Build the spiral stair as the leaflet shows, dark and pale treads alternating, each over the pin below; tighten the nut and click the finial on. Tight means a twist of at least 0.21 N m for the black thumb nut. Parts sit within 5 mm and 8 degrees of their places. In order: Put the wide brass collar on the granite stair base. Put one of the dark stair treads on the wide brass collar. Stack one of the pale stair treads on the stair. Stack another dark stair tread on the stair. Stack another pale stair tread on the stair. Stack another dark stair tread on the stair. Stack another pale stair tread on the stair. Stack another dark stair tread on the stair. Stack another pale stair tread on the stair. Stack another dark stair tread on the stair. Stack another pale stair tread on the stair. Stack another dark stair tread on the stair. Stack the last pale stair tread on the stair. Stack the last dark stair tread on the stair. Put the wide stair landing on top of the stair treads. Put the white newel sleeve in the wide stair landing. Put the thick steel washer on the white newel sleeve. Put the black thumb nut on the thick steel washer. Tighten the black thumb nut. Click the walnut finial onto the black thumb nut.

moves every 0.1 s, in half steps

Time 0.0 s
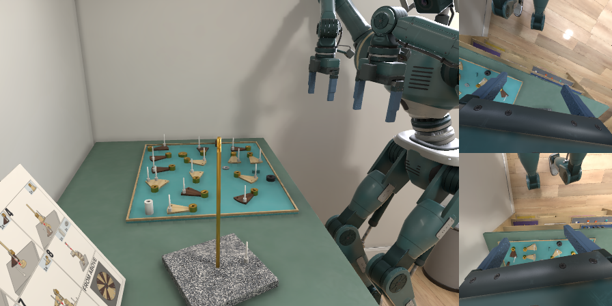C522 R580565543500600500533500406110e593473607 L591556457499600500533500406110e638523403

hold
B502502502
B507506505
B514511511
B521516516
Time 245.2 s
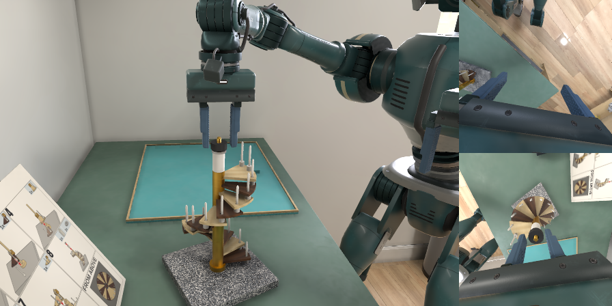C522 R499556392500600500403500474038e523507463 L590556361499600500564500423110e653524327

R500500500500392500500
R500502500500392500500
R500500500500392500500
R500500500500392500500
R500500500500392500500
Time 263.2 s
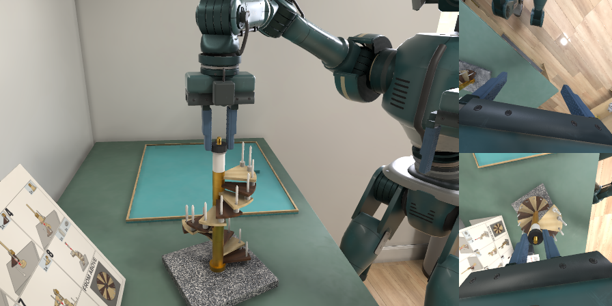C522 R498557392500600500599500512029e527499462 L590556361499600500564500423110e653524327

R501496498500564500500
hold
hold
hold
R501498498500484500514
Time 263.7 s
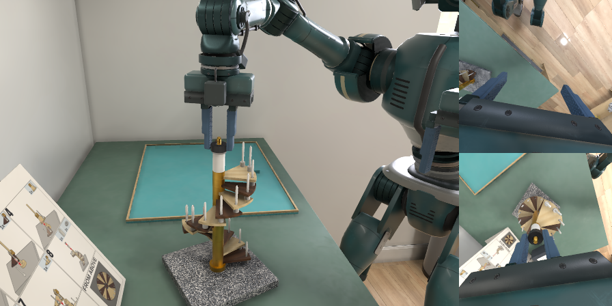C522 R498557392500600501599500484029e527499462 L590556361499600500564500423110e653524327

R501498498500462500509
R499500502500432500500e497502503
R499502502500408500500
R499500502500398500500
R500500500500398500500
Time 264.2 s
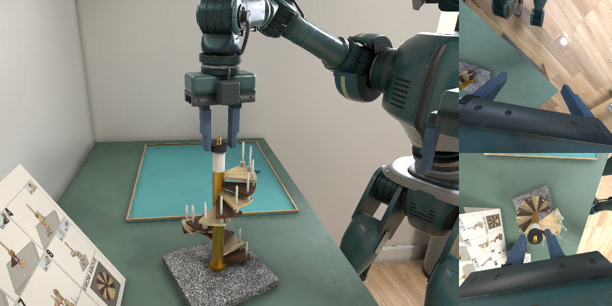C522 R499557392500600500587500549038e526500462 L590556361499600500564500423110e653524327

R500500500500398500500
R500500500500396500500
R500500500500396500500
R500502500500396500500
R500500500500396500500
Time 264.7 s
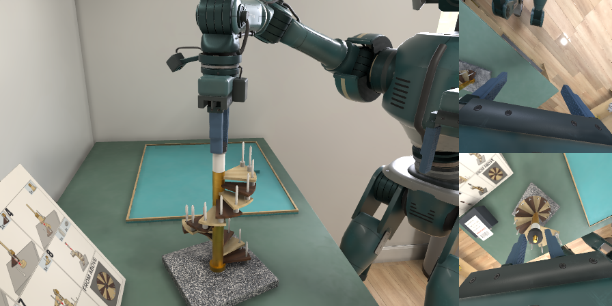C522 R499557392500600500508500600038e524504463 L590556361499600500564500423110e653524327

R500500500500396500500
R500500500500396500500
R500500500499396502500e499502502
R499500502499396502500
R500500500500396500500
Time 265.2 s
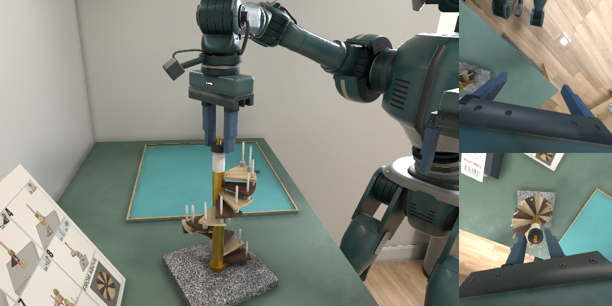C522 R499557392500600500427500569038e523506463 L590556361499600500564500423110e653524327

R500500500500396500500
R500502500500396500500
R500500500502396501500
R500500500502396501500
R500500500500396500500
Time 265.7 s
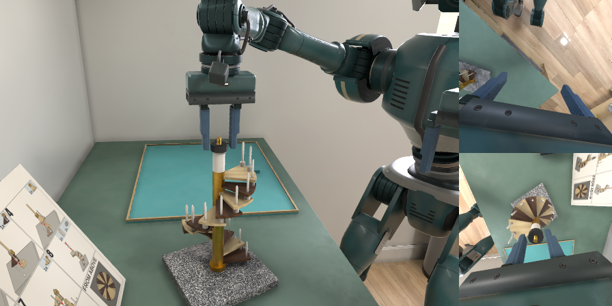C522 R499557392500600500405500467038e522508463 L590556361499600500564500423110e653524327

R500500500500396500500
R500500500500396500500e499502502
R500500500500396500500
R500500500500396500500
R500502500500396500500
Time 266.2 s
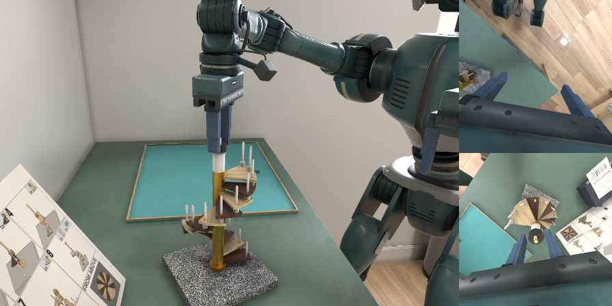C522 R499557392500600500475500403038e521510464 L590556361499600500564500423110e653524327

R500500500500396500500
R500500500502396501500
R500500500502396501500
R500500500501404498500
R500500500501440498500
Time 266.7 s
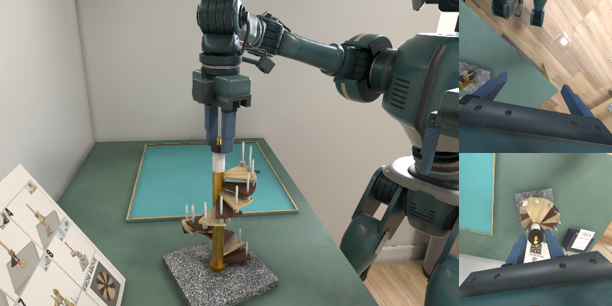C522 R499557392500600500559500420038e521512463 L590556361499600500564500423110e653524327

R501500498500478500500
hold
R500500500
R499500502500504500481
R499500502500518500500
